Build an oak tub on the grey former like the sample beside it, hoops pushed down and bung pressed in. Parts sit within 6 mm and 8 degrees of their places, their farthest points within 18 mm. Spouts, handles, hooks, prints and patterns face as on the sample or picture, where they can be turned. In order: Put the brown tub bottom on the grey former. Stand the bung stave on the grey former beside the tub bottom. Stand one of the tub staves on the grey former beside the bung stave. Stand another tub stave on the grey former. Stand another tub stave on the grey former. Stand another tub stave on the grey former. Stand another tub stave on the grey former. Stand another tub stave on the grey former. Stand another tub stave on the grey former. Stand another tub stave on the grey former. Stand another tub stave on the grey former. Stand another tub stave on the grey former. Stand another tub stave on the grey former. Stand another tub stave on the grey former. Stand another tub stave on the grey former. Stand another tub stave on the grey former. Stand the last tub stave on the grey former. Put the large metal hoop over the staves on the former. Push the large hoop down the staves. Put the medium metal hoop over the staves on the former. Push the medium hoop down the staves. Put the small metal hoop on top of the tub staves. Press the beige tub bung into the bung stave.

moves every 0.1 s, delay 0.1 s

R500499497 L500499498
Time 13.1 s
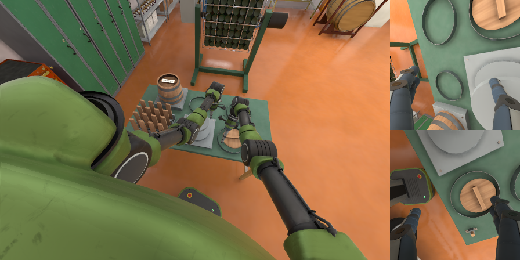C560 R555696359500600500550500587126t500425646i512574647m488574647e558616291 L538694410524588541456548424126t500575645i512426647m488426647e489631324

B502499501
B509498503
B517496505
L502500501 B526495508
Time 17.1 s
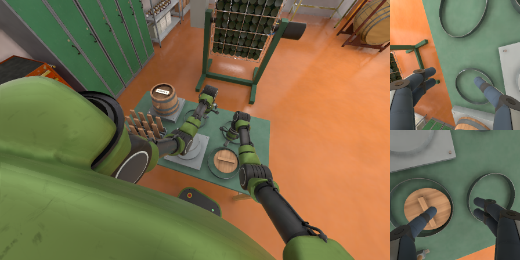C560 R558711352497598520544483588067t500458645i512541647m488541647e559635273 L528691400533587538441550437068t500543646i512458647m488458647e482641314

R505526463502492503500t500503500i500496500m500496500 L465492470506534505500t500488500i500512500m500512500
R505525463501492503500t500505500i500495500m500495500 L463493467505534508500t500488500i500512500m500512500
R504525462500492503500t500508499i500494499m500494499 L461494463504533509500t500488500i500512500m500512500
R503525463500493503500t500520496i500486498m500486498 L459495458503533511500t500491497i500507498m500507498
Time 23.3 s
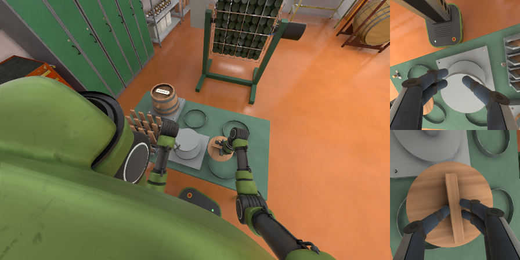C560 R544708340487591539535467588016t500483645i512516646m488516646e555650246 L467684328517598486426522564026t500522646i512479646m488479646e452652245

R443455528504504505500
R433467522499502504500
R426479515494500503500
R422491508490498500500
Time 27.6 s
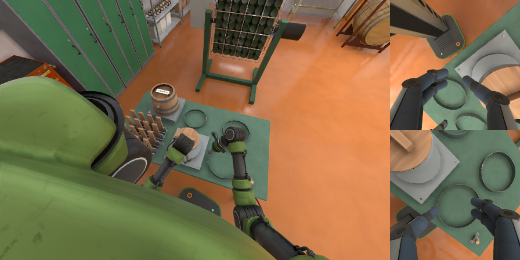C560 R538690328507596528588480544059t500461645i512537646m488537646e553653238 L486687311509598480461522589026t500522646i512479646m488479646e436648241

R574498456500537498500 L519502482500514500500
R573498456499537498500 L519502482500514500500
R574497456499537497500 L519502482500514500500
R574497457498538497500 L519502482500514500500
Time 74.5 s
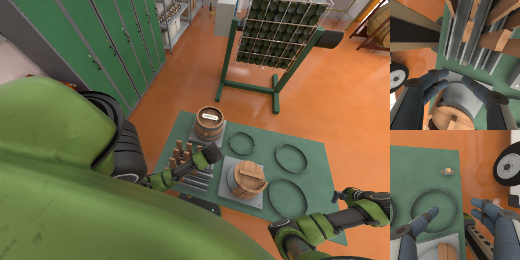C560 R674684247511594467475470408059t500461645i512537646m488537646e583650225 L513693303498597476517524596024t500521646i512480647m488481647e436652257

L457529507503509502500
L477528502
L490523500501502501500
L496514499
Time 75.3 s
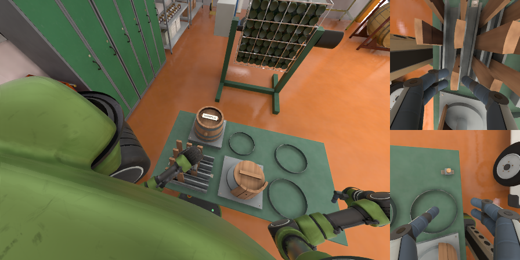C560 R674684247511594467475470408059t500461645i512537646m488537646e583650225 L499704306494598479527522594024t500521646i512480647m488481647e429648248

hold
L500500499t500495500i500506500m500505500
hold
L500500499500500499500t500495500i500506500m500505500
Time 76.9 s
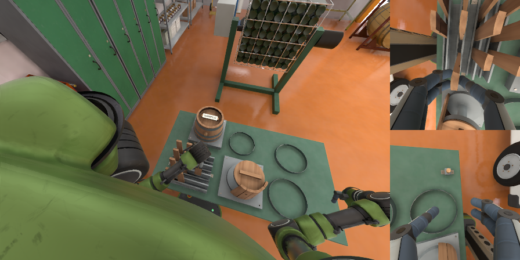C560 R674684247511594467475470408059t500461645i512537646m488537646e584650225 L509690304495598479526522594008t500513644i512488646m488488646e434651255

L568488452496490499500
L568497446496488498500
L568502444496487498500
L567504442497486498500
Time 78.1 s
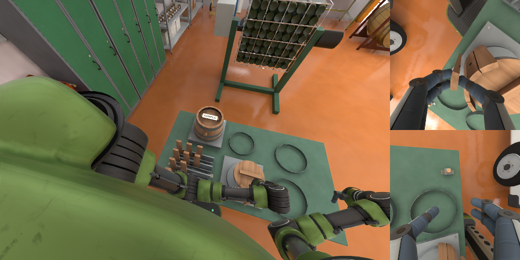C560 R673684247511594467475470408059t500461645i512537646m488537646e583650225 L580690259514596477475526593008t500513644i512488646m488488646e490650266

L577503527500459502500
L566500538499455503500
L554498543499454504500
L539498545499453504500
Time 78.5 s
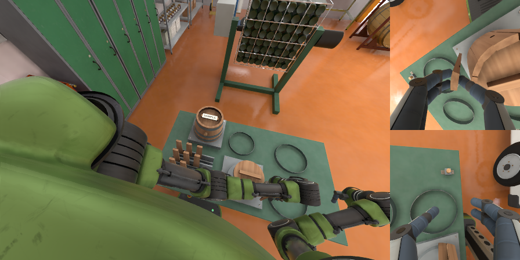C560 R673685247511594467475470408059t500461645i512537646m488537646e582650225 L605691267520597485435525572008t500513644i512488646m488488646e516635267

L526501544499455505500
L508510537499464504500
L494519529499475504500
L487523518500486502500
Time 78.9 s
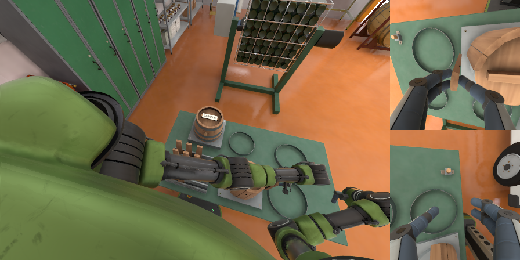C560 R673685247511594467475470408059t500461645i512537646m488537646e582650225 L614693281520598493408521534008t500513644i512488646m488488646e534616273

L489518510
L492511504
L495505501
hold
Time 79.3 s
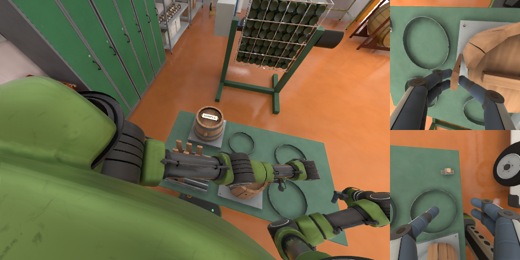C560 R673684247511594467475470408059t500461645i512537646m488537646e582650224 L612699285519598495406520526008t500513644i512488646m488488646e535614276

hold
hold
Lt500491496i500510496m500509496
hold
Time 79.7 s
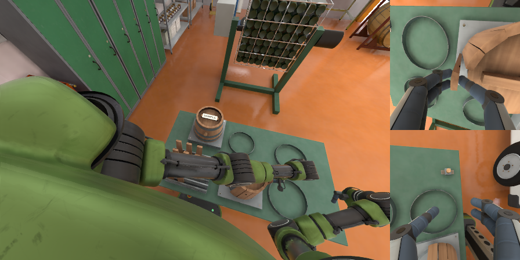C560 R673685247511594467475470408059t500461645i512537646m488537646e582650225 L611699285519598495406520526008t500513644i512488646m488488646e535614276

hold
L497497499
hold
hold
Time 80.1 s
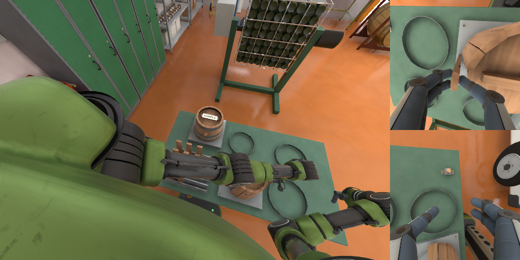C560 R673684247511594467475470408059t500461645i512537646m488537646e582650225 L611699285519598495406520527008t500514644i512488646m488488646e535614276

hold
hold
L494500500499500499500
L491502501499500498500
L487503501
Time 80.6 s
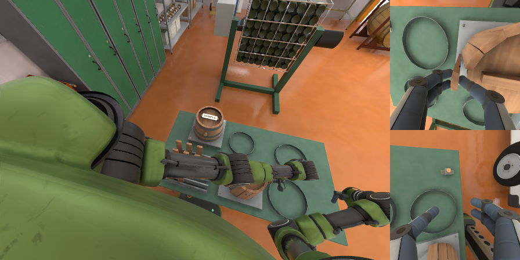C560 R673684247511594467475470408059t500461645i512537646m488537646e582650225 L611699285519598495406520527008t500514644i512488646m488488646e534615276

L487503501500500500500
L490503500
L493504499500500500500
L496504498
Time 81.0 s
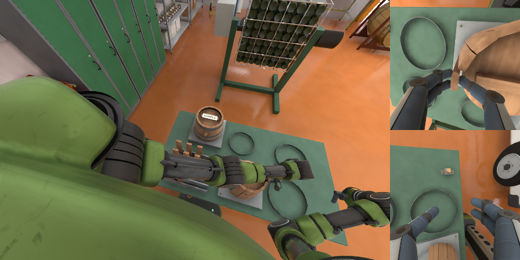C560 R673684247511594467475470408059t500461645i512537646m488537646e583650224 L608701285520598494406521526008t500514644i512488646m488488646e529622276

L496504499499500499500
hold
L496501500500500499500
hold
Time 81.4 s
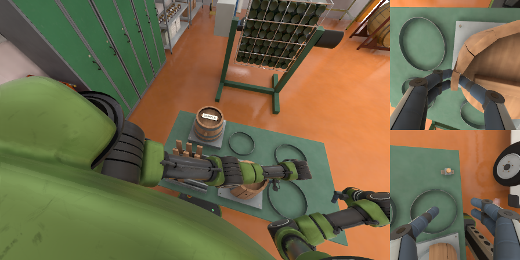C560 R673685247511594467475470408059t500461645i512537646m488537646e582650225 L607702285520598494406521526008t500514644i512488646m488488646e528623276

hold
hold
hold
hold
hold
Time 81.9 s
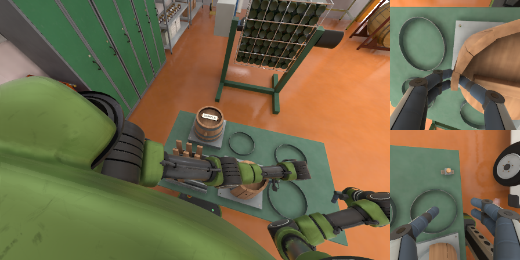C560 R673685247511594467475470408059t500461645i512537646m488537646e582650225 L607702285521598494406522526008t500514644i512488646m488488646e527624276

L499499500
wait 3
Lt500493498i500507498m500506498
L499498499t500498499i500502499m500502499
L499497499t500501500i500499500m500499500
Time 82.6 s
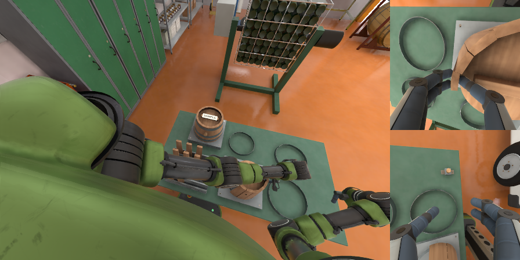C560 R673684247511594467475470408059t500461645i512537646m488537646e582650225 L607703285521598494406522526009t500514645i512488646m488488646e528624276

L499496499t500502500i500498500m500498500
L500489500500500499500t500503500i500497500m500497500
L502482502500502497500t500503500i500496500m500496500
L502473508501510493500
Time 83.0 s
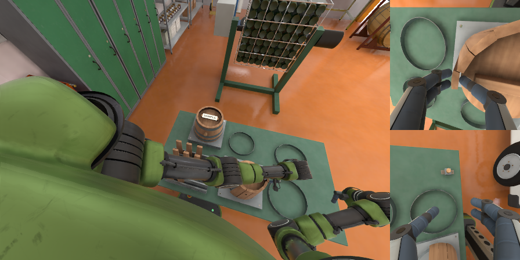C560 R673684247511594467475470408059t500461645i512537646m488537646e582650225 L607701285522597494406522526015t500517645i512486646m488485646e527624276

L500469515501518489500
L484473521501526489500i500497500m500498500
L465481525501530490500t500501500m500498500
L444490526501531494500t500502500
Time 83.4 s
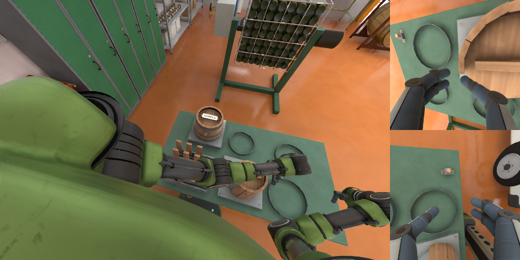C560 R673685247511594467475470408059t500461645i512537646m488537646e582650225 L605691291531594488419533549020t500519645i512482647m488482646e515635278

L430496526501531497500t500502501
L421499526501531500500i500499500m500499501
L417500526502531502500
L415501525502531503500
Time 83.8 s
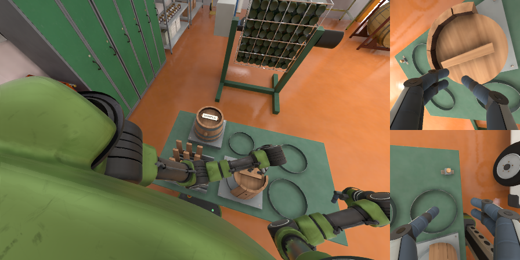C560 R673684247511594467475470408059t500461645i512537646m488537646e583650224 L581690299527594478442534574023t500521646i512480647m488480647e494648279

L415501525502531503500
L414501525502531503500
L414501525502531503500
L415501524502531503500
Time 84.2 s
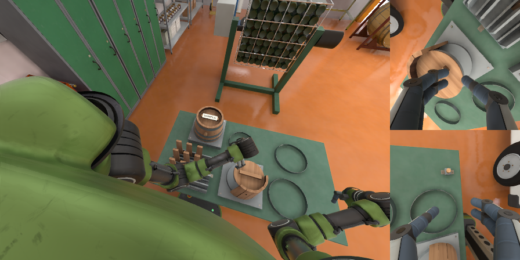C560 R673684247511594467475470408059t500461645i512537646m488537646e583650224 L554691308516595473470531590024t500521646i512480647m488480647e472654276

L416502523503531503500
L417502523503530503500
L418504522503529503500
L421508522503528503500
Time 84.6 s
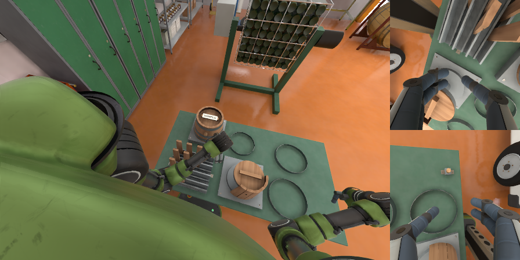C560 R674684247511594467475470408059t500461645i512537646m488537646e583650224 L530691314505596472498529596024t500521646i512480647m488480647e458656270

L426515520504525503500
L443523515503519502500
L461530509503513502500
L479529504
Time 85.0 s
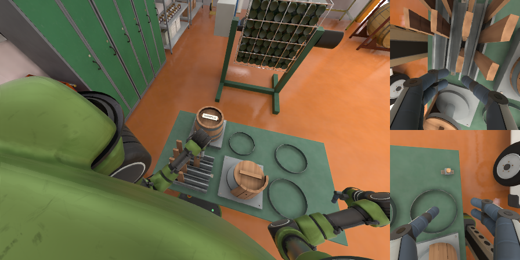C560 R674684247511594467475470408059t500461645i512537646m488537646e584650225 L506698321495597475524526594024t500521646i512480647m488480647e446654258

L490523500
L496513499
hold
hold
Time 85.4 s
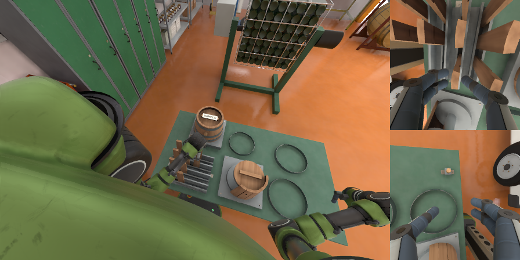C560 R674684247511594467475470408059t500461645i512537646m488537646e583650225 L504704321493597476526525593024t500521646i512480647m488480647e444653256

hold
L499500499
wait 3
L499500500
L500501500
hold
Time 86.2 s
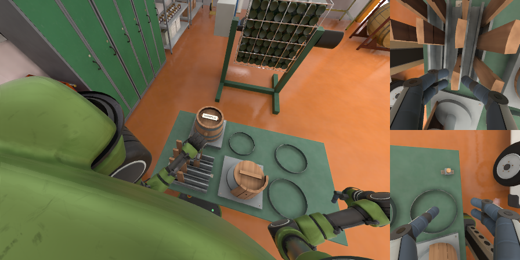C560 R674684247511594467475470408059t500461645i512537646m488537646e583650225 L504704321493597476526525593024t500521646i512480647m488480647e444653255

hold
hold
Lt500495500i500504500m500505500
L498500499499500500500t500494500i500505500m500506500
Lt500494500i500505500m500506500
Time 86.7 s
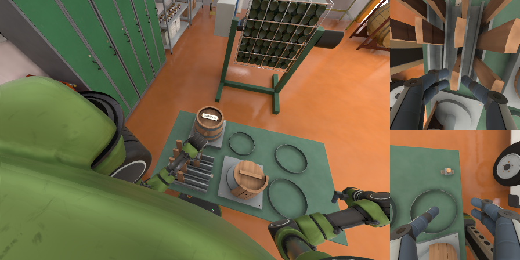C560 R674684247511594467475470408059t500461645i512537646m488537646e583650225 L504704321493597476526525593019t500518646i512482647m488482647e444653256

Lt500494500i500505500m500506500
Li500505500
L499499500t500497499i500501500m500503499
L500498500t500493497i500504498m500506497
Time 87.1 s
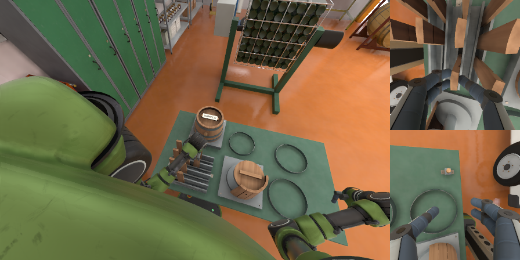C560 R674684247511594467475470408059t500461645i512537646m488537646e583650225 L504704321493597475526526593011t500514646i512486647m488487648e444653256

L500497500t500488494i500508496m500509495
L502491500t500487494i500509496m500510496
L504483500t500487494i500510496m500511496
L511470500
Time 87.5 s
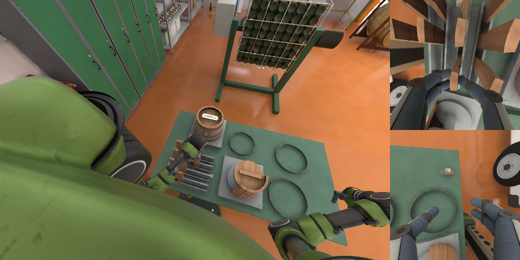C560 R674684247511594467475470408059t500461645i512537646m488537646e583650225 L505702321493597475526526593008t500512645i512487646m488487647e445654256

L520459500t500488495
L537456502500494499500
L553459505499487498500
L565471509499477497500
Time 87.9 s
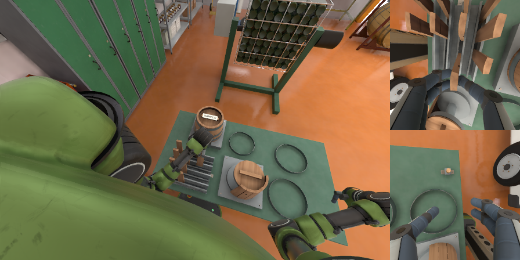C560 R674684247511594467475470408059t500461645i512537646m488537646e584650225 L513691322494597475523525594008t500512645i512487646m488487647e449655262

L570482512500470496500
L571492514501466496500
L570496514501464495500
L569498513502464495500
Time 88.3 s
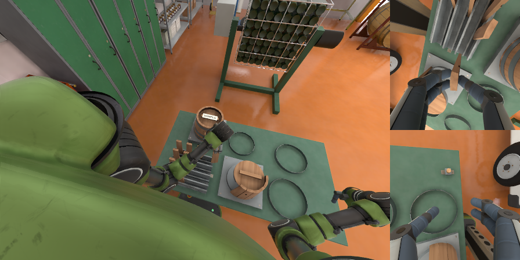C560 R673684247511594467475470408059t500461645i512537646m488537646e583650224 L536685326506597475493525597008t500512645i512487646m488487647e464655275

L569499512502464495500
L569500511503464496500
L569500510503464496500
L569499507503465497500
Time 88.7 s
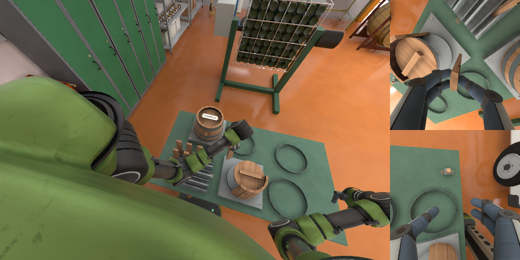C560 R673684247511594467475470408059t500461645i512537646m488537646e583650224 L559685330519597483456524586008t500512645i512487646m488487647e481652283

L568499502502467497500
L567500495501468497500
L565501488500469497500
L562502479498471498500
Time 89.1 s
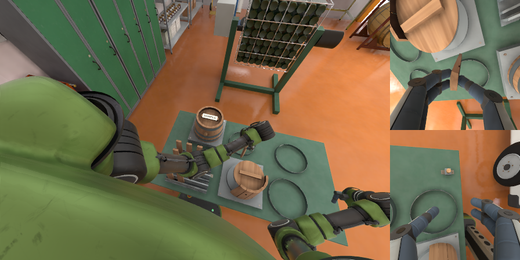C560 R673684247511594467475470408059t500461645i512537646m488537646e583650224 L582686331526596494427524564008t500512645i512487646m488487647e500643289

L559502472497472499500
L554502464495472499500
L549502458495472500500
L541502451494472500500
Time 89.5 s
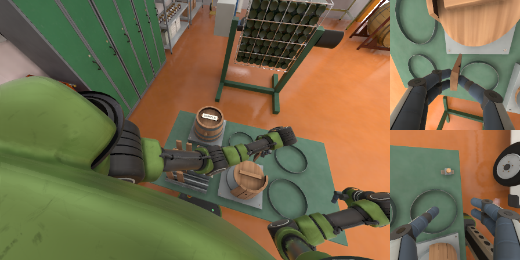C560 R673684247511594467475470408059t500461645i512537646m488537646e582650224 L602687322528596499411527537008t500512645i512487646m488487647e517631290

L534502447494472501500
L523507444494472501500
L514513446495473502500
L500522457496479502500
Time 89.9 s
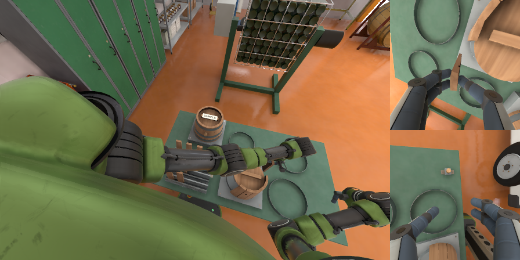C560 R673684247511594467475470408059t500461645i512537646m488537646e582650224 L614690302526596502404526501008t500512645i512487646m488487647e532616285

L491526472497486502500
L487524487
L489519496
L492511499
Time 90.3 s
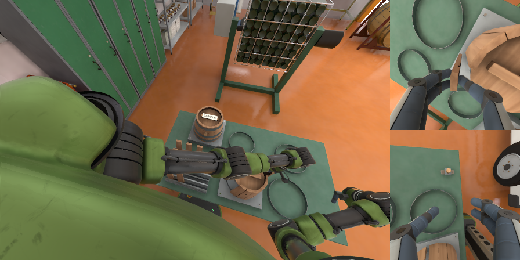C560 R673684247511594467475470408059t500461645i512537646m488537646e582650225 L612697296524597503404524489008t500512645i512487646m488487647e533615283

hold
hold
hold
hold
hold
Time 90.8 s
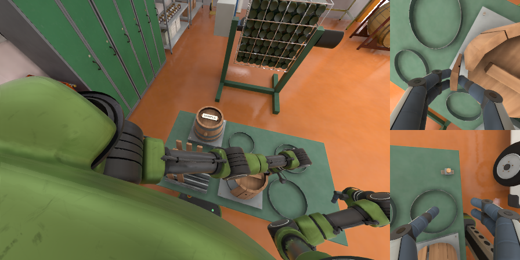C560 R673684247511594467475470408059t500461645i512537646m488537646e582650225 L612700295524597503404524489008t500512645i512487646m488487647e533616282

hold
L497498500
L496497500
hold
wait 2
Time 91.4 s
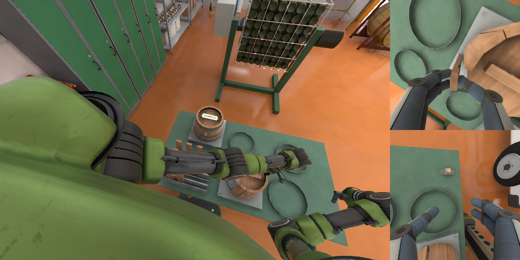C560 R673684247511594467475470408059t500461645i512537646m488537646e582650224 L611699296524597503404524489008t500512645i512487646m488487647e532617282

hold
L495501498500501500500
L491503497500502500500
L488504496
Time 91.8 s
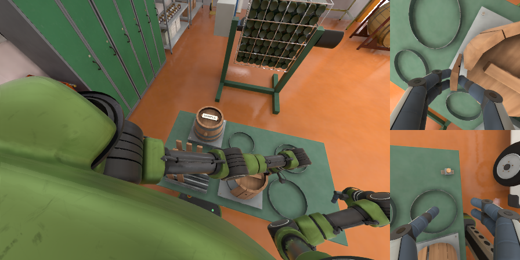C560 R673684247511594467475470408059t500461645i512537646m488537646e582650224 L611700295524597503404524489008t500512645i512487646m488487647e532618282

L488504496500501501500
L491503497
L494504497
L496504498500500499500
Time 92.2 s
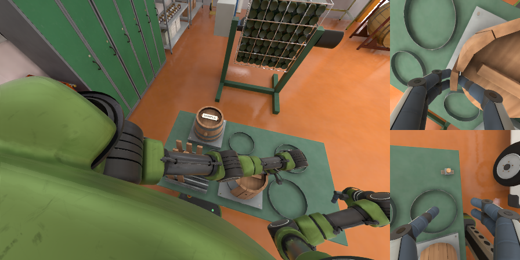C560 R673684247511594467475470408059t500461645i512537646m488537646e583650225 L608701294523597502403524490008t500512645i512487646m488487647e529622281

L496504499
hold
L497501500500500499500
hold
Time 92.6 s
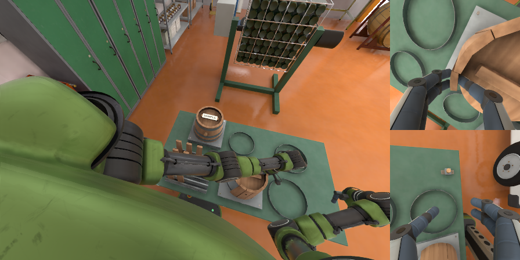C560 R673684247511594467475470408059t500461645i512537646m488537646e582650224 L607703294524597502403524490008t500512645i512487646m488487647e527623281

L498499499
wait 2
Lt500494498i500505498m500506498
L498498499t500501500i500501500m500501500
Lt500501500i500498500m500498500
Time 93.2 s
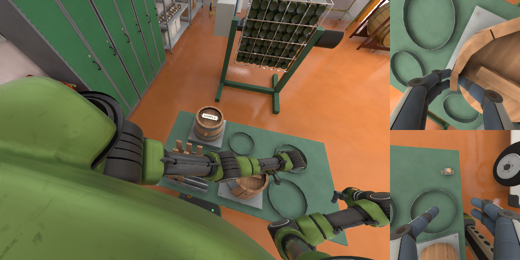C560 R673684247511594467475470408059t500461645i512537646m488537646e582650224 L607703294525597502404525490009t500513645i512486646m488487647e527624281

L498496500t500502500i500497500m500497500
L499489500500500499500t500503500i500496500m500496500
L501481502501502497500t500506500i500495500m500494500
L505473509502509493500i500497500
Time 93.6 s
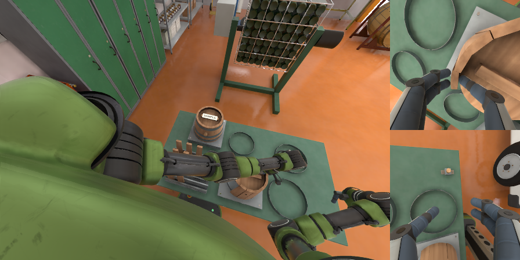C560 R673684247511594467475470408059t500461645i512537646m488537646e582650224 L607700294526597502404526491018t500517646i512482646m488483647e526625281

L507468518503517490500i500498500m500497500
L499471525503524489500
L486478529503529490500
L469488529502531492500
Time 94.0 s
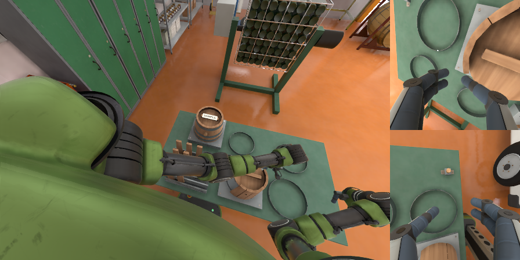C560 R673685247511594467475470408059t500461645i512537646m488537646e582650225 L608691301537593498408536514023t500520646i512480646m488480647e519631283

L456494529502532495500
L446498526502532498500
L440499525502531500500
L436500524502531501500
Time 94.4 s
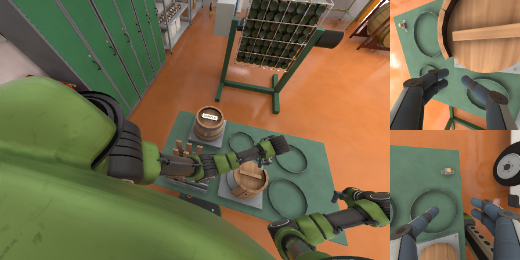C560 R673684247511594467475470408059t500461645i512537646m488537646e583650224 L593690310538592486421540546023t500521646i512480646m488480647e504642284

L434500524502531502500
L433500524502531503500
L432499524503531503500
L431499524503531503500
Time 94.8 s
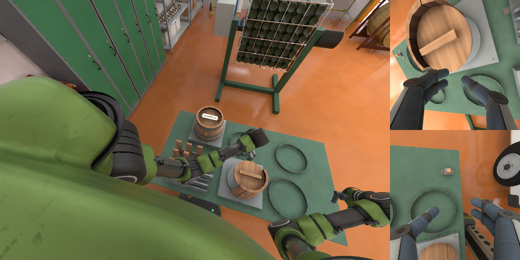C560 R673684247511594467475470408059t500461645i512537646m488537646e583650224 L574690317530593477438537569023t500521646i512480646m488480647e492648284

L431499523503532503500
L430499523504532503500
L430499523504532503500
L430499523505532503500
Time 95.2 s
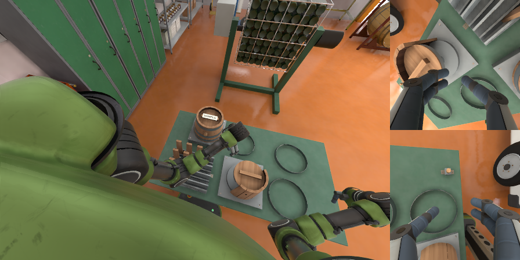C560 R673684247511594467475470408059t500461645i512537646m488537646e583650224 L552690325518594471466533588023t500521646i512480646m488480647e478653282

L430499523505532503500
L430500522505532503500
L430502522506531503500
L432509520506530503500
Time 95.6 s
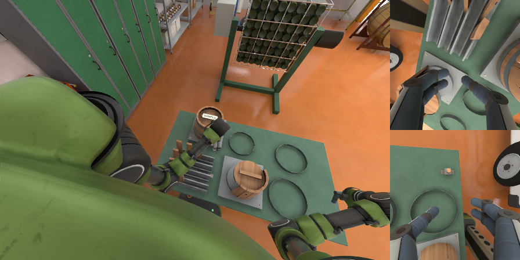C560 R674684247511594467475470408059t500461645i512537646m488537646e583650224 L529689332505596472498528596023t500521646i512480646m488480647e466655277

L436518517506527503500
L453528509505519502500
L472535502503511501500
L487533498
